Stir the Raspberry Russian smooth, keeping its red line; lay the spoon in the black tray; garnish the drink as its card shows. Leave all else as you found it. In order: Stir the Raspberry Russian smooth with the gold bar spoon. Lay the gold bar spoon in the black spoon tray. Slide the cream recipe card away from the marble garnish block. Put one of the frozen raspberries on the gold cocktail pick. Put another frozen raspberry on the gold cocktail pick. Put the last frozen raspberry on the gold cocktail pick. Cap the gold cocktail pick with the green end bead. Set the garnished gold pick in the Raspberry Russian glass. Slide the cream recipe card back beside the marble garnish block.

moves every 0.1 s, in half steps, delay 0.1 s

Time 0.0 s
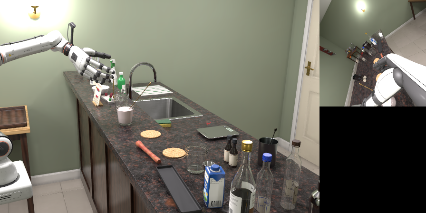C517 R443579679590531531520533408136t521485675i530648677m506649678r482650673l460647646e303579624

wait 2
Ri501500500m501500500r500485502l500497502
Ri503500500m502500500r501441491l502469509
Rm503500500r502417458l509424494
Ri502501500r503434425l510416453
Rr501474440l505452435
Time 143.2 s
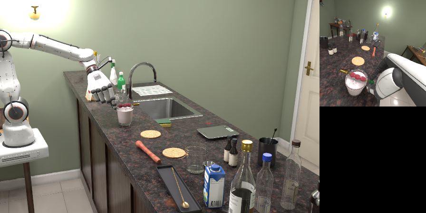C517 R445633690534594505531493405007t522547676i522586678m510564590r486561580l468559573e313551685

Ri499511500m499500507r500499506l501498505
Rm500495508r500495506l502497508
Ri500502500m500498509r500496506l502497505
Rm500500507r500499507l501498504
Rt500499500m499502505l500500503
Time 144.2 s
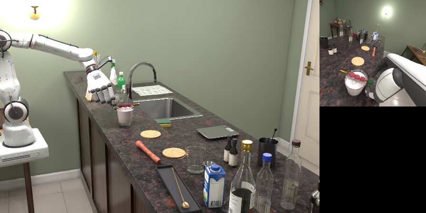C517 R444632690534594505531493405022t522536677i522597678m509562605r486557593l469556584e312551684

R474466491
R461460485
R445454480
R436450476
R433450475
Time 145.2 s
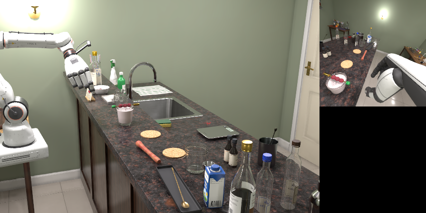C517 R419611681535594505531494405023t522536677i522597678m509562605r486557593l469556584e285559675

hold
hold
hold
hold
R500500511499496502500t500505500i500495500
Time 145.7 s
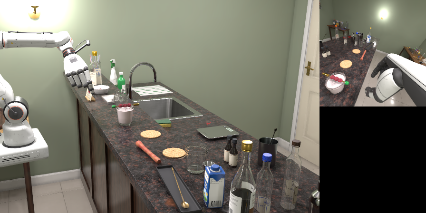C517 R419611681534594505531493405023t522536677i522597678m509562605r486557593l469556584e284560675

R497498527501490503500
R494496552500482504500t500505500i500494500
R491494575499474506500t499500500i500499500
R490496587499468508500t500505499i500494499m500500499r500500499l501500499
R488498597500464509500t500502500i500497500m500500501r500500501l501500500
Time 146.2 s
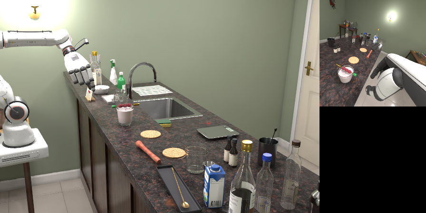C517 R416610697528595509549494413014t521542676i522591678m509562605r486557593l470556584e287559669

R488498602500462509500t500504499i500495499m500500499r499500500
R488498602502462510500t500510498i501490497m500500496r500501497l500500498
R489500600502462510500t499500500i499501500m500501500r500501500l500500501
R489500598503462508500t500497501m500500502r500500501l500500501
R488502602502462510500
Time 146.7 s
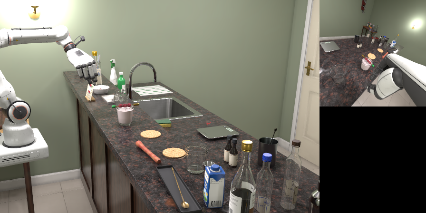C517 R412610722517597515574498432006t521547676i522586677m509562604r486558593l470556584e294558666

R488500602502464510500
R489502600503464508500
R489504600503462508500
R489506600502462510500
R489506600502464510500
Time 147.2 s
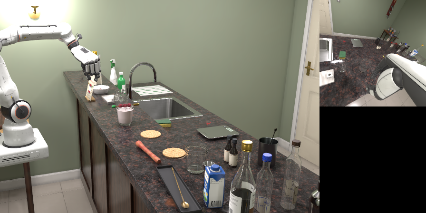C517 R408611753501598518593505464010t522544676i522589678m509562606r486557594l469556584e307553671

R490506601503464508500
R489506600503464508500
R488508602502464510500i501500500m499500500
R490508603503464508500
R489510600503464508500
